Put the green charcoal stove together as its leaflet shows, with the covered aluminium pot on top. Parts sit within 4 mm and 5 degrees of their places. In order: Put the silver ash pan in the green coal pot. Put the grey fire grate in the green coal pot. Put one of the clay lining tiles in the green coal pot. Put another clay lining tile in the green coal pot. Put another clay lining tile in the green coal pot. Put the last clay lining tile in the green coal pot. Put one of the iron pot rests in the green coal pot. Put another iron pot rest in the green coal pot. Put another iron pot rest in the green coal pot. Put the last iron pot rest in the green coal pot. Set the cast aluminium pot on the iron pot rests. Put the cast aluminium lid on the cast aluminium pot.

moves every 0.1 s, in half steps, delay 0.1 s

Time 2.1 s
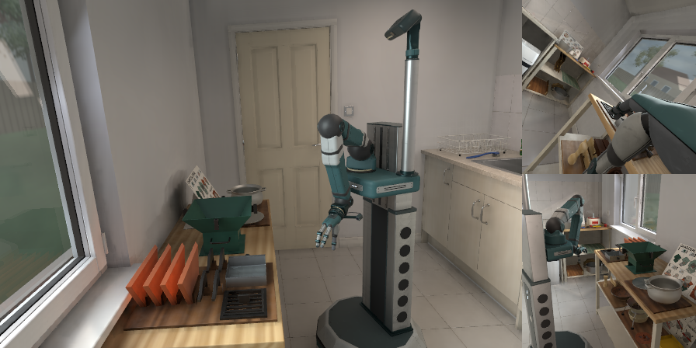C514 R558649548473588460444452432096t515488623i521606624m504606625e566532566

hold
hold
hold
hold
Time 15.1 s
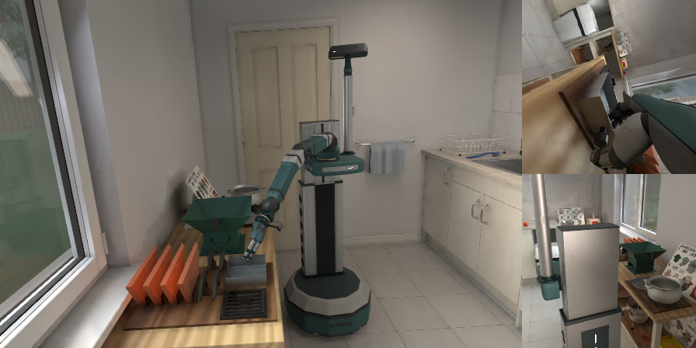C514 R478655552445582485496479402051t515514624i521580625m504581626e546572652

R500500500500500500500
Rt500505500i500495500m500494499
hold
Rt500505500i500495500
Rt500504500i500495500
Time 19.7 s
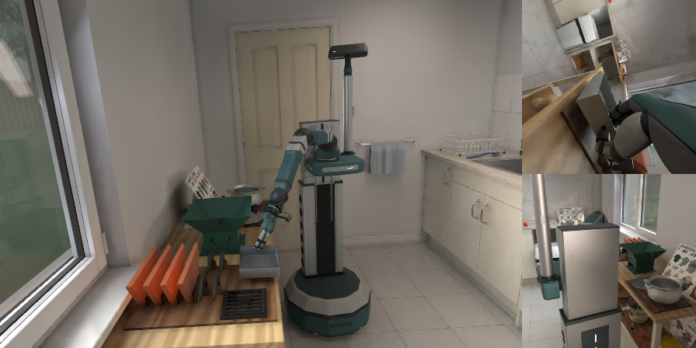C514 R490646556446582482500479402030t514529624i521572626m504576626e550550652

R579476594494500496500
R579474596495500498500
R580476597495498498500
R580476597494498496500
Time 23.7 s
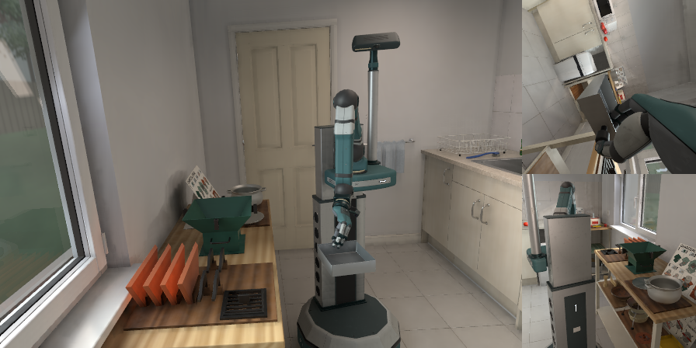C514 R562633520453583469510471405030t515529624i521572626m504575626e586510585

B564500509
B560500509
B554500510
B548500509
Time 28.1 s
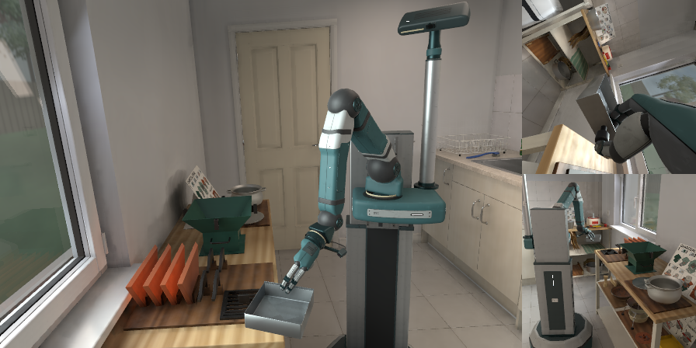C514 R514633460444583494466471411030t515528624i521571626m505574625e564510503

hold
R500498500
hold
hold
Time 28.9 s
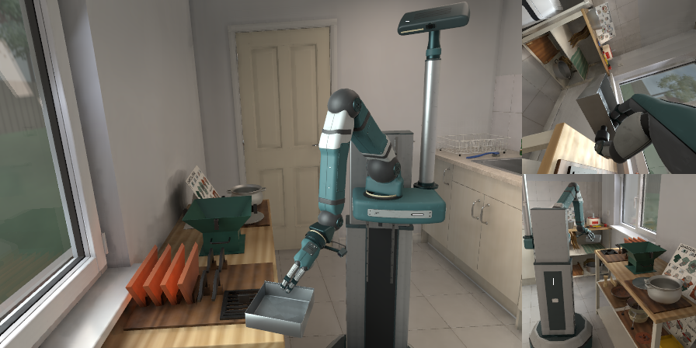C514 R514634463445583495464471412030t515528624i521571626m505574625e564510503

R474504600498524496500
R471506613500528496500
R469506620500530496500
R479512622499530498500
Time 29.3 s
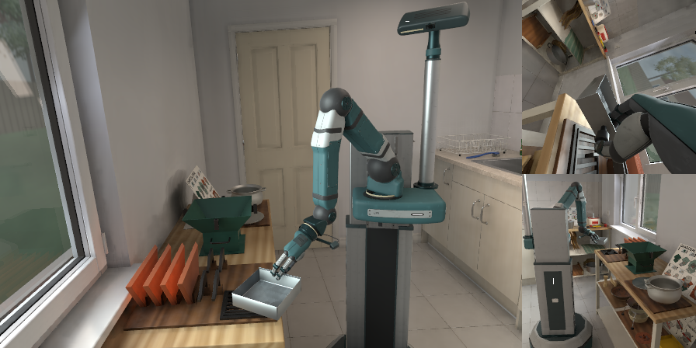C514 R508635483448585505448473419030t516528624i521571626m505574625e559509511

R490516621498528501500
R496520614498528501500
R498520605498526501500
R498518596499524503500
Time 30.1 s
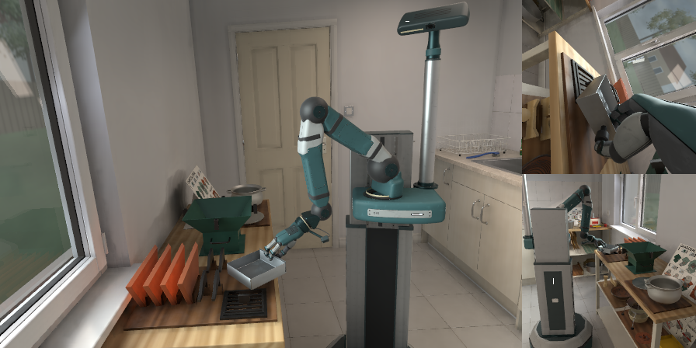C514 R506643526455586524422474443030t516528624i521571626m505574625e545515531

R507518587499524503500
R511518585498524501500
R514518584498524501500
R518516582499522503500
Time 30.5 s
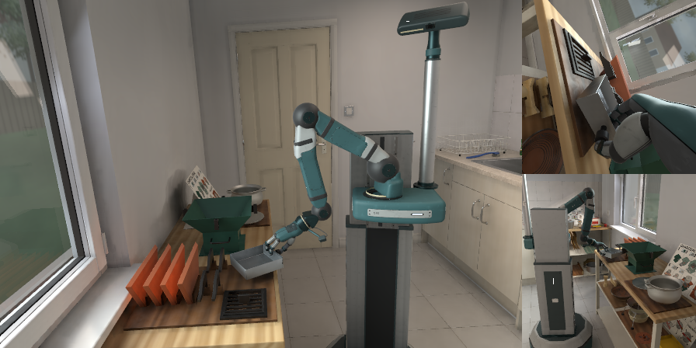C514 R508648546460586532412475459030t516528624i521571626m505574625e539521544

R521514583499524503500
R523514582499524503500
R524512581499524503500
R527508582499524503500
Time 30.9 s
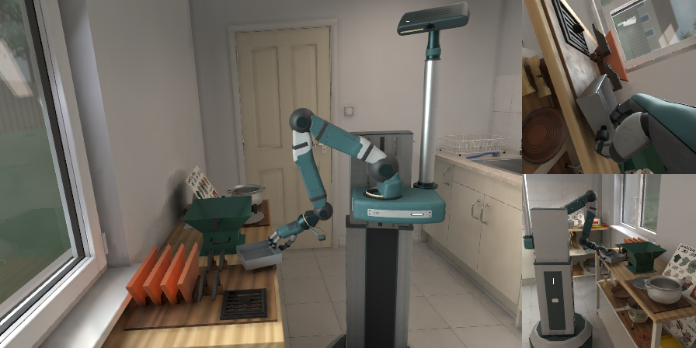C514 R512651561465586538407474473030t516528624i521571626m505574625e538525554

R529504581499524503500t505528490i500478493m499488496
R529500581501524502500
R527498582501524502500
R517498580499524503500
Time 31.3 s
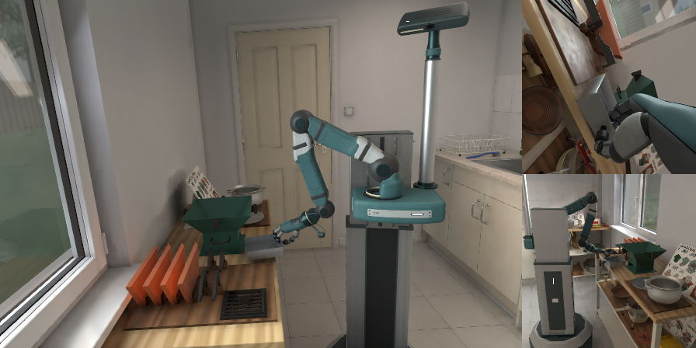C514 R517653578473586543404475490030t516528624i522571626m504574625e540527567

R508500575499520503500
R493500571499516503500
R484500565499514503500
R479498558499510503500
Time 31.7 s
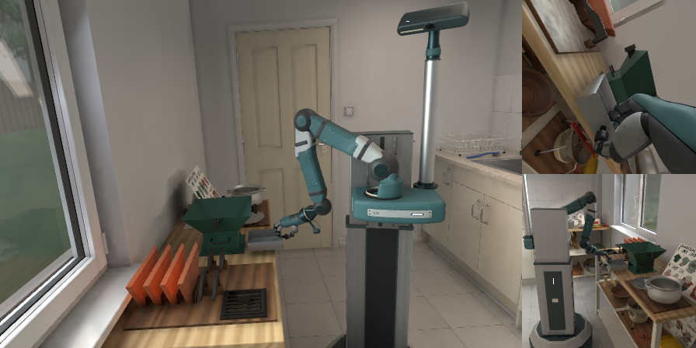C514 R518653595480586547403475505030t516528624i523571626m503574625e545526579

R482498548501508502500
R489498529
hold
hold
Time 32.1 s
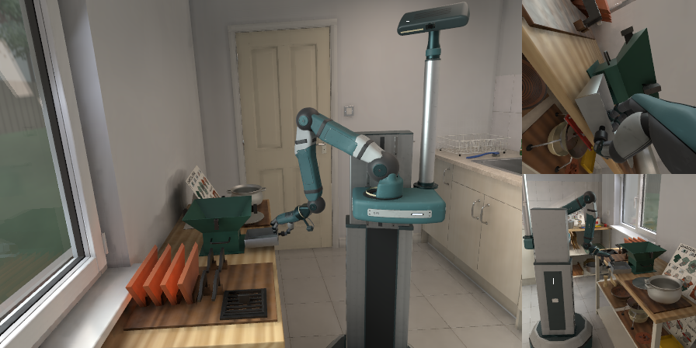C514 R515654602482586548404475509030t516527624i523571626m503573624e547526581

hold
R501496497500500504500
hold
hold
R499498498
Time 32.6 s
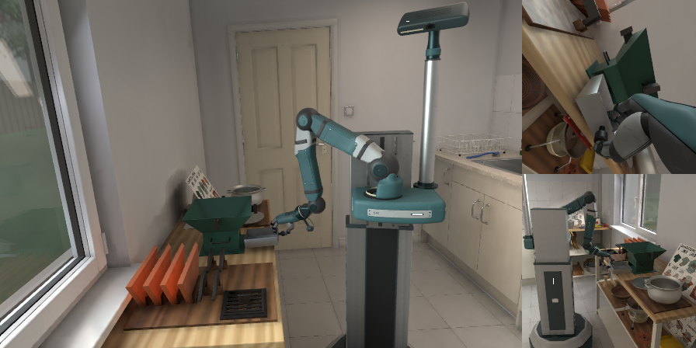C514 R515654602482586548404474509030t516527624i523571626m503573624e547526582

Rt505530489m501491497
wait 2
R497496497
R497498497501498502500
hold
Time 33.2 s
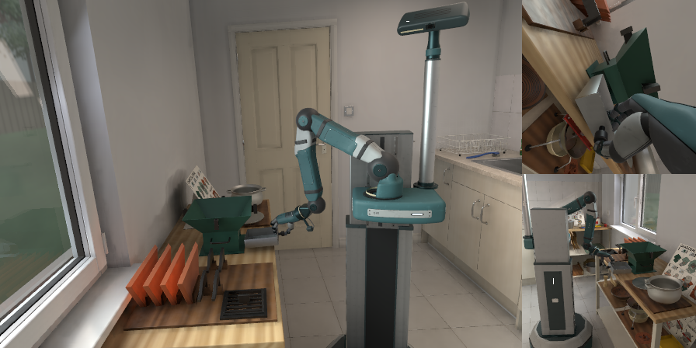C514 R515654602482586548404474509030t516527624i523571626m503573624e547526582

hold
hold
R502498499503500507500
R503498501507498510500
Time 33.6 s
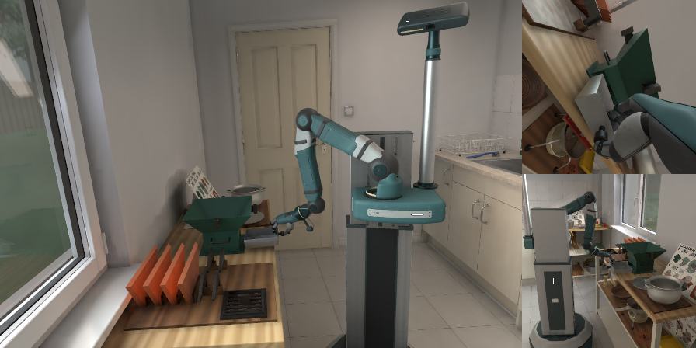C514 R515654602481585549404474508030t516527624i523571626m503573624e546527582

R503502501510498511500
R500502500510498511500
R496502500
R489500501503498505500
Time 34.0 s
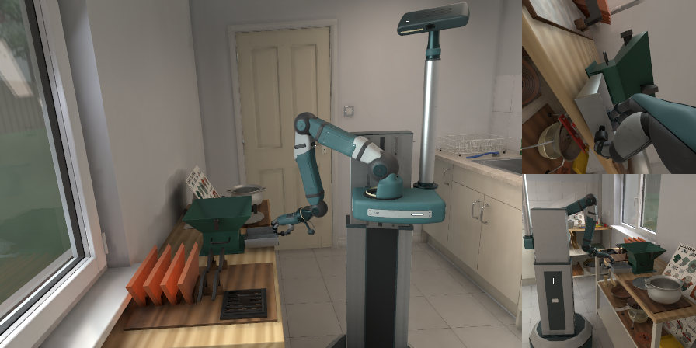C514 R515654603476581554405468506030t516527624i523571626m504574624e544531583

Ri496478492m501490497
hold
hold
hold
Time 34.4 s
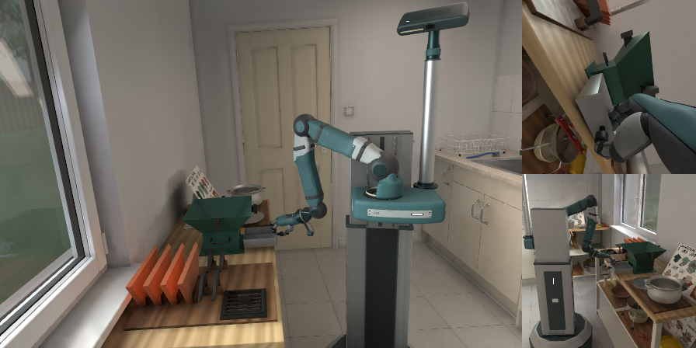C514 R514655603476580554405468505030t515527624i521571626m504573624e544532583

hold
R493496499502498504500
R487498500504498505500
R485500500505498506500
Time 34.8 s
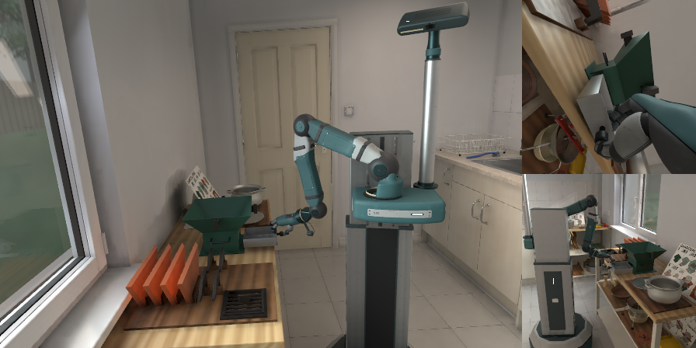C514 R513654603475580554405468505030t515527624i520571625m504573624e544532583

R487504500503498505500
R490508498
R492508497
hold
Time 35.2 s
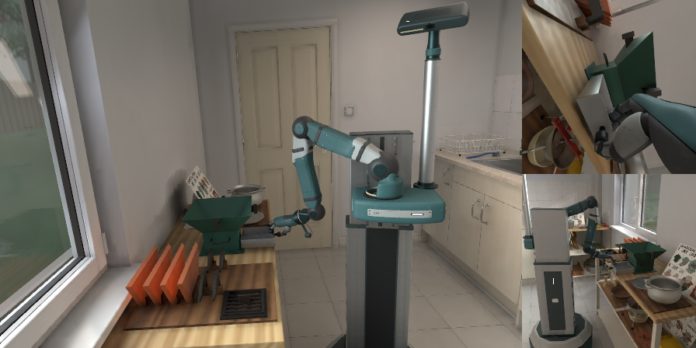C514 R511656604473579556406466503030t515527624i520571625m504573624e543534583

hold
hold
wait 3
R497498497
R492498497499498503500
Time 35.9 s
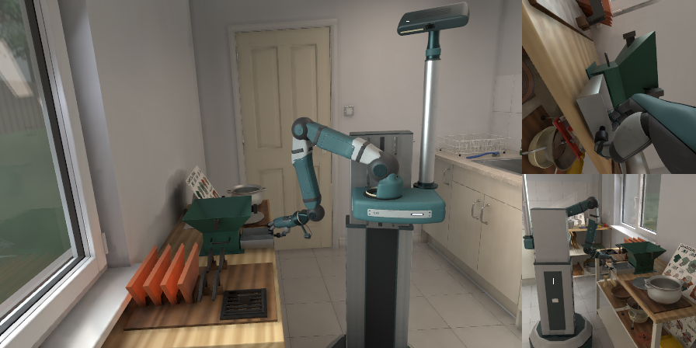C514 R510656604473579555406466503030t515527624i520571625m504573624e542535583

R490496498
R488496499
R488496499
R488498499
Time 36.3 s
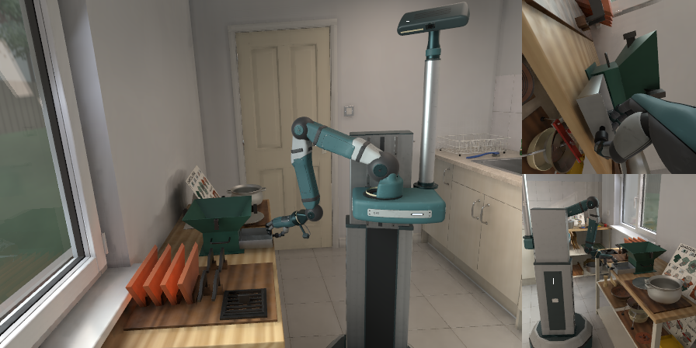C514 R508656604473579555406466502030t515527624i520571625m504573624e542535583

R487498500501498502500
hold
R491496500t504530489m501492498
R500498500499500503500
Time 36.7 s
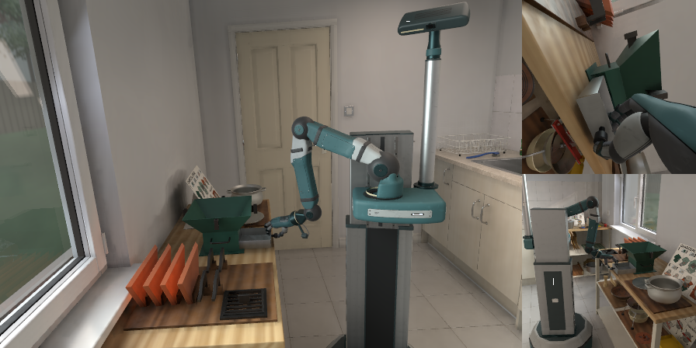C514 R507657604473579555406467501030t516526624i520570625m504572624e542534582

hold
hold
hold
hold
hold
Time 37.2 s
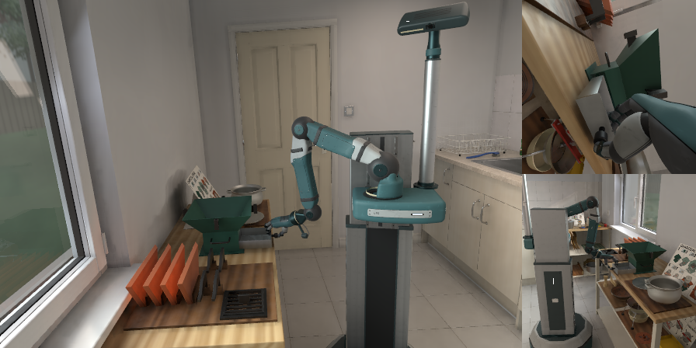C514 R507657604473579555406467502030t516526624i520570625m504572624e542534582

R502498495
R506496493
R504496489
R503496488501498502500
hold
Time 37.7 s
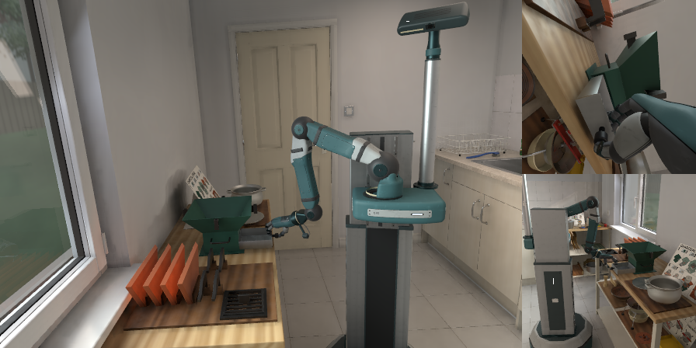C514 R508656603473579555406467501030t515526624i520570625m504572624e542534582

R499498494
hold
hold
Rt504531489i500479493m500493499
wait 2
R497498497
R493498499499498503500
R488498499
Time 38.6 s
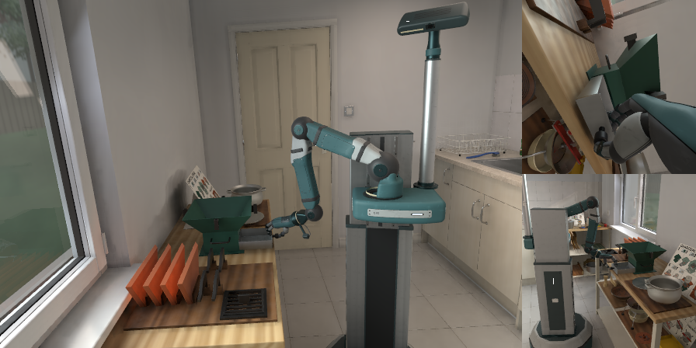C514 R508656603473579555406467501030t516526624i521571625m504572625e542534582

R487498500
R487498501
hold
hold
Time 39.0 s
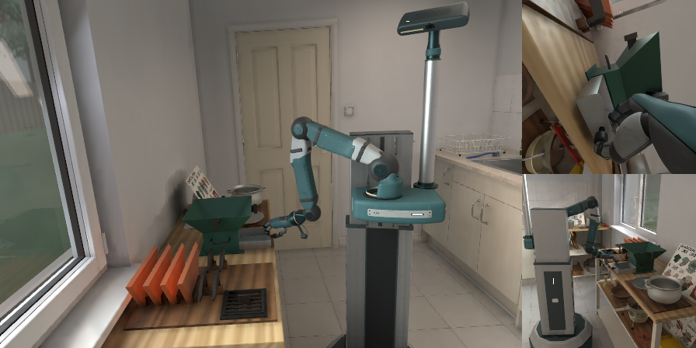C514 R506656603472579555406466501030t515526624i521570625m504572625e542534581

hold
R481496498500498500500
R465496501500496500500
R456496500501496502500
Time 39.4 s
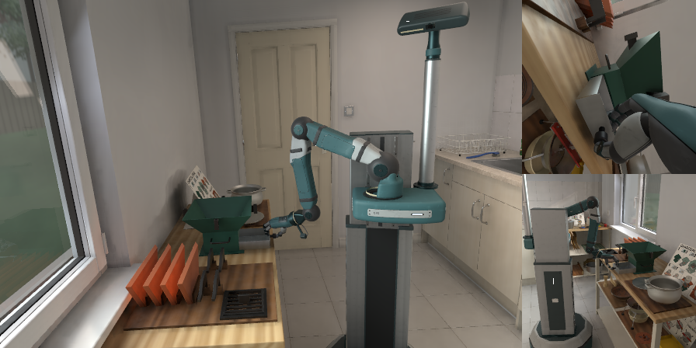C514 R504656603472579554406467500030t515526624i521570625m504572625e542534581

R456498500499496503500
R456498500498496501500
R455498499498494501500
R455496499
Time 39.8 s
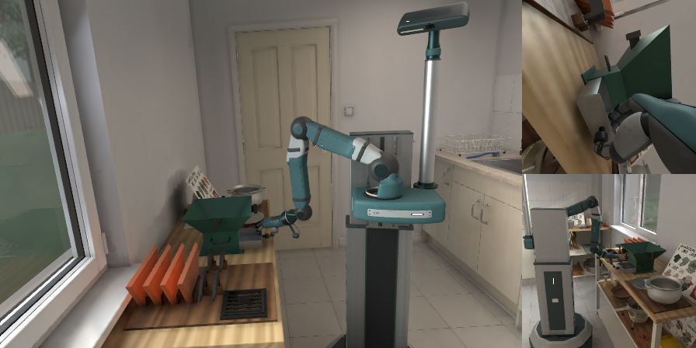C514 R495656604471579554406467498030t515526624i521570625m504572625e541534579

R461500501500496500500t503524492i500484495m500495498
R475500498t501508499i500494499m500498500
Rt500499500i500501500m500501500
Rt500497500i499503500m500503500
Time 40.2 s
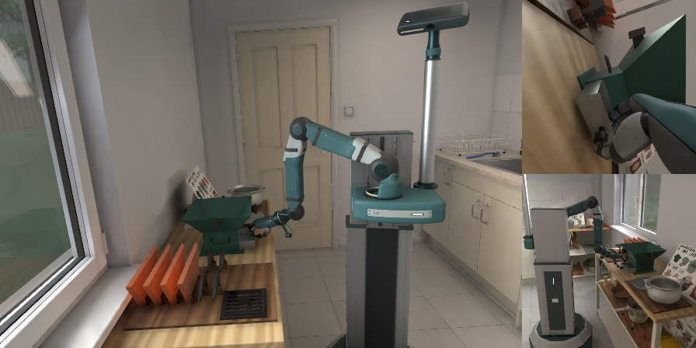C514 R488656605470579553406467495031t516526624i521571625m504572625e540534578

Rt500496500i499505500m500505500
Rt500491499i500508500m500508500
Ri500504500m500503501
R500500500t500495500i501501500m500500501
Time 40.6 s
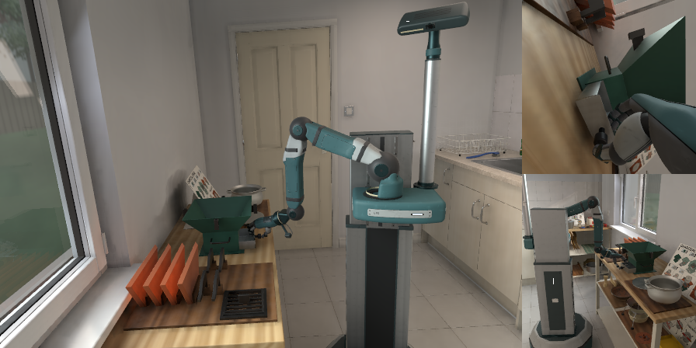C514 R487656604469579553406467495041t515520624i520576625m504578625e540534577

Rt500499500m500498500
hold
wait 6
R503496503496506511500
R504490505490510522500
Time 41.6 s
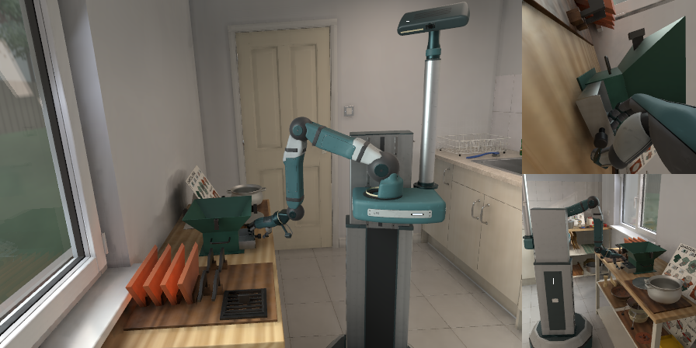C514 R487656604469579553406467495046t515516624i521577625m504577625e540534577

R507488506486514533500
R508486507484516541500
R510490507481516544500
R510492507481514544500
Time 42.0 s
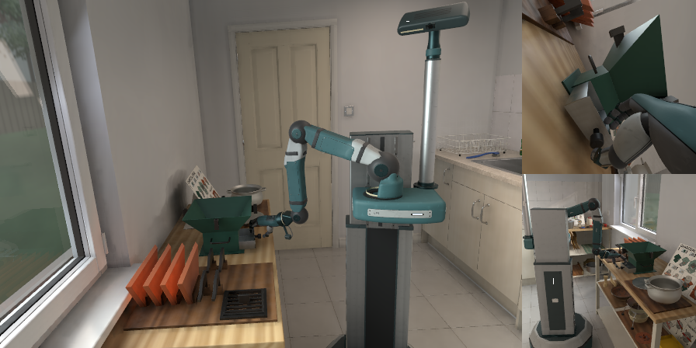C514 R488653606455575548417445510046t515516624i521577625m504578625e538541581

R510496507482512546500
R509498509482510546500t500505500i500495500m500494500
R505500506484506541500t500511500m500490500
R500500504489504534500i500495500m500495500
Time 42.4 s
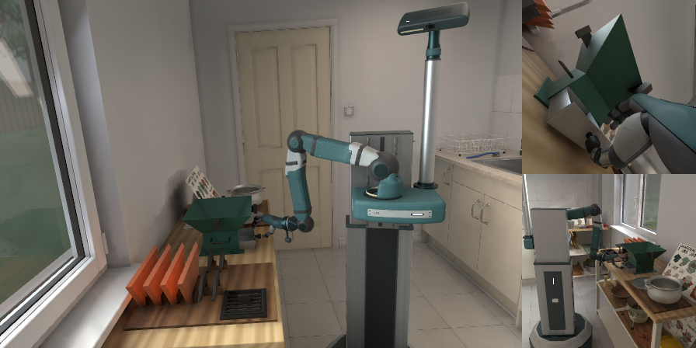C514 R489652606439567543436427523045t515516624i521576625m504576625e537549584

R491502500495500522500t500498500i500495500m500495500
R479504497499498512500i500495500
R472506493501496506500t501506499i500496499m500497499
R472508493502496504500t502510499i500497499
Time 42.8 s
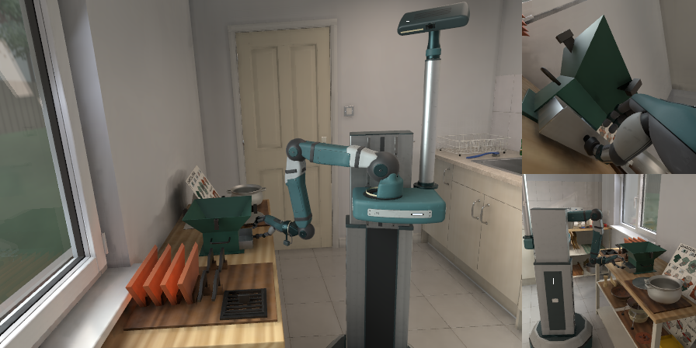C514 R487652606428557539450418528034t514520624i521569625m504569625e535557584

R473506495502496504500t502511498i500498499m500498499
R474504497502496504500t501509499i500497500m500498500
R474502497t501507499i500496500m500497500
R474502497t501507499i500496499m500497500
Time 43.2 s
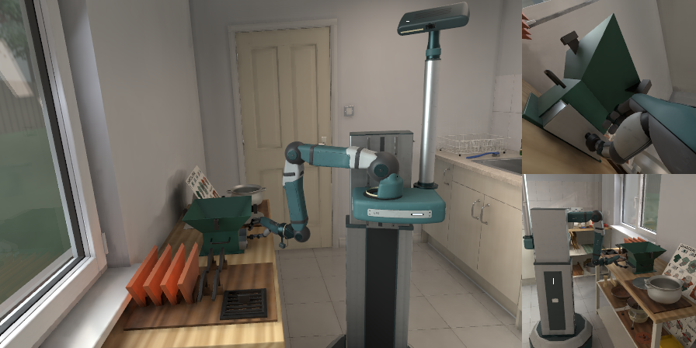C514 R482653605426555538451417525022t515529623i521566624m504566624e534559583

R477500497500498500500t500495502i500503501m500502501
R477500497500498500500t500492502i500504501
R477500497500498500500t500490502
R478500499t500494501
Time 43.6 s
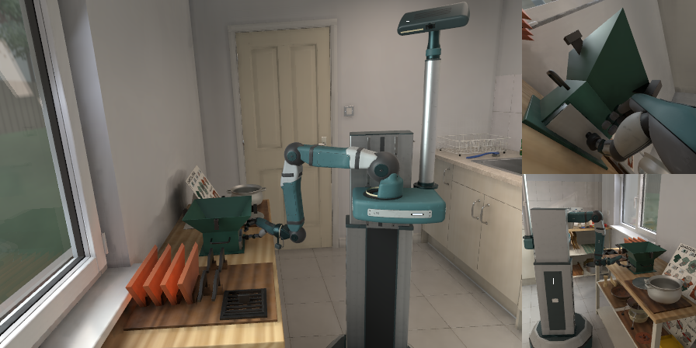C514 R477654605425555537451416524022t515529624i521566625m504566625e533560581

R487500500
R496500500500500500500
Rt501500500
Rt501501500
hold
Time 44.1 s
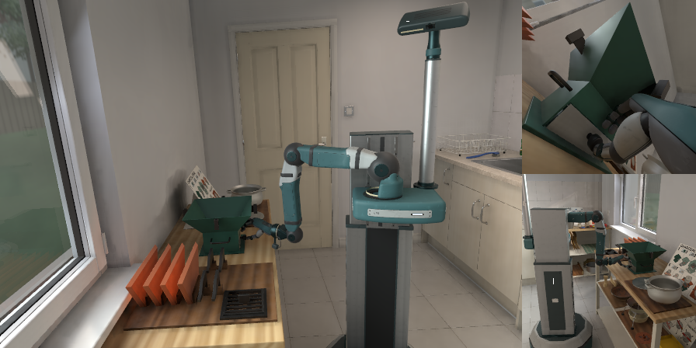C514 R474654605425555536451416524027t515524624i521567625m504567625e533560580

Rt501502500
Rt501503499
Rt502503499
R501498497t502503499
R522496490499500498500t502503500
R547492478497500495500t501496500i500507500m500507500
R573490466495500489500t500488500i500512500m500512500
R584488461492500482500t499488500
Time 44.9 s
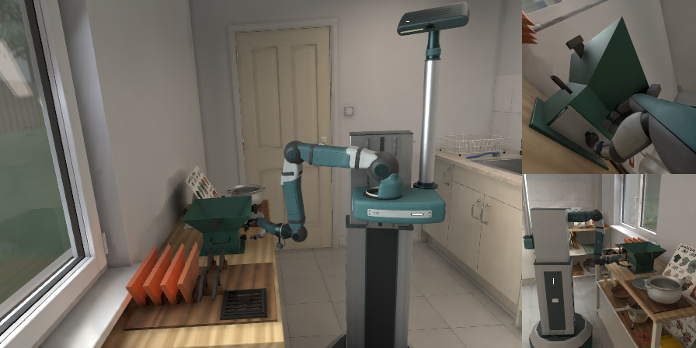C514 R480653601426557535448418525031t516524624i521570625m504571625e533558580

R571490467486500469500
R551490477482500460500
R537492485477500455500
R530494488477500455500
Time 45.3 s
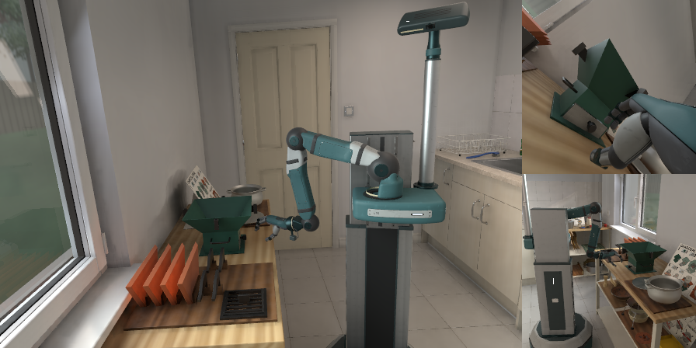C514 R495651595445579527429438534050t515514624i521579625m504579625e538539578

R524496489481500465500
R516498492487500473500
R507498497
R502498499497500495500
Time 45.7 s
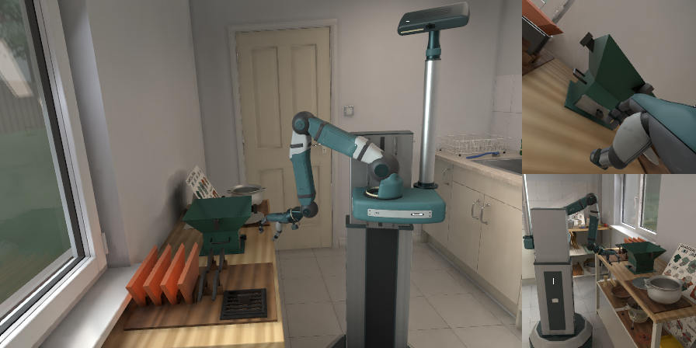C514 R499651593461590519419457539050t515514624i521579625m504579625e542529576

hold
hold
B501500500
B507500503
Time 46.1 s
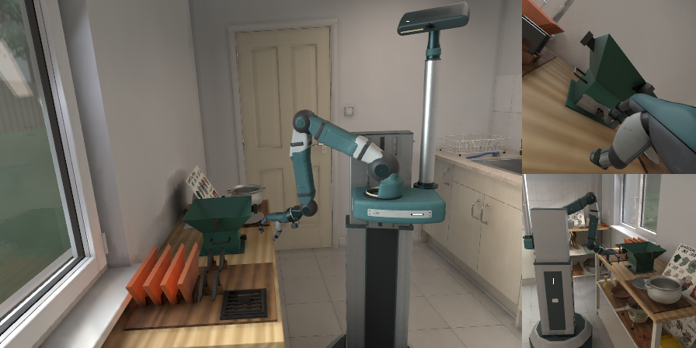C514 R499651593462591519419458539050t515514624i521579625m504579625e543527576

B520500509
B535500515
B547501519
B556501523
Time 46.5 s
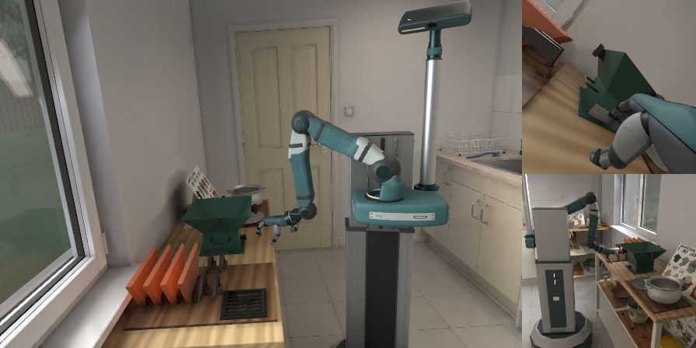C514 R496651579461591517417458537050t515514624i521579625m504579625e541527567

B562501525
B563501526
B560501527
B554501524
